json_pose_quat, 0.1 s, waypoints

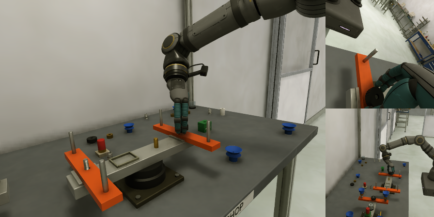R 468 116 97, 0 0 -100, -69 72 0, 38, tips 13 14 104, 18 65 106, 4 64 105. Base. Camera 159 423 247, 76 -61 -23, -64 -77 -6
{"arm": {"position": [0.468, 0.116, 0.097], "rotation": [0.001, -0.373, 0.928, 0.002], "gripper": 0.038, "thumb": [0.013, 0.014, 0.104], "index": [0.018, 0.065, 0.106], "middle": [0.004, 0.064, 0.105]}, "base": [0.000, 0.000, 0.000]}

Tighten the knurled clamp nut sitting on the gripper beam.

{"arm": {"rotation": [-0.001, -0.367, 0.930, 0.001], "gripper": 0.029, "thumb": [0.013, 0.019, 0.104], "index": [0.018, 0.059, 0.106], "middle": [0.004, 0.059, 0.105]}}
